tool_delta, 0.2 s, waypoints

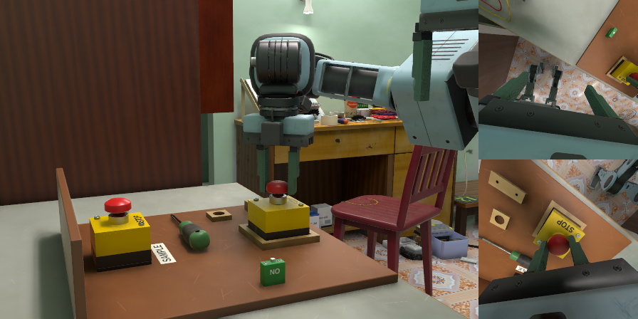R 65 208 849, 0 100 0, 93 0 -37, 39. L 267 38 600, 0 100 0, -61 0 79, 110. Base. Camera 312, 0 19 98, 100 1 0

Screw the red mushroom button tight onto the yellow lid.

R500500500500500535497 B500500500
